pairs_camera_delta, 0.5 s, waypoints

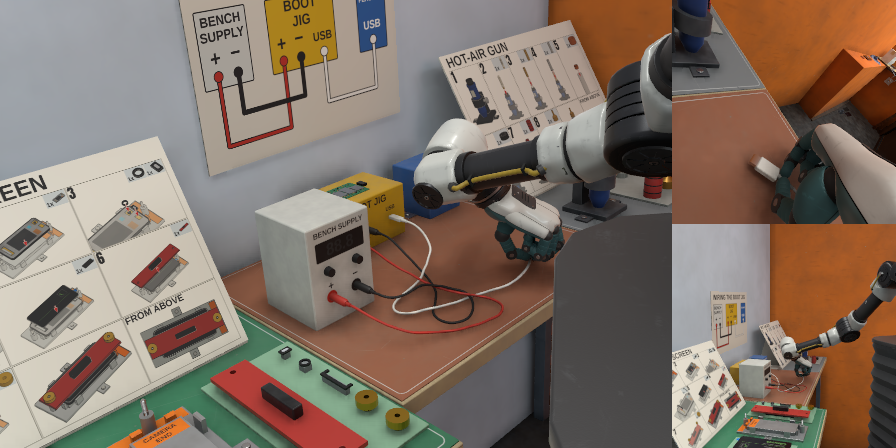R 295 59 1069, 13 86 50, 97 0 -25, 0, tips 18 38 106, 19 53 108, 7 45 63, -10 42 56, -22 42 51. Base. Camera 514, -9 -91 -40

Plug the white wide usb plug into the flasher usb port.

position x=-3 y=-36 z=-16 thumb thumb_x=+0 thumb_y=+7 thumb_z=-4 index index_x=+2 index_y=-7 index_z=-4 middle middle_x=+0 middle_y=-1 middle_z=+1 ring ring_x=+0 ring_y=+0 ring_z=+0 little little_x=+0 little_y=+0 little_z=+0 | base forward=+0 left=+0 turn_left=+0.0
